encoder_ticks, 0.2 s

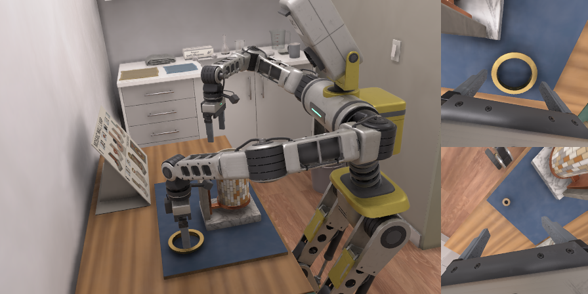R joints 119 59 -107 115 -74 90 -98, 387 -246 1014, 0 1 -100, 47 88 1, 110. L joints 93 15 -111 65 -78 74 -132, 543 94 859, 0 1 -100, 0 100 1, 110. Torso joints 384. Base. Camera 531 1052 1551, -11 -90 -42, -99 15 -8
3397,2721,828,3358,1208,3077,929,110,3109,2223,783,2789,1158,2884,541,110,384,0,0,2048

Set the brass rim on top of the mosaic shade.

3392,2785,827,3380,1186,3095,836,110,3109,2225,783,2791,1155,2881,541,110,384,0,0,2048
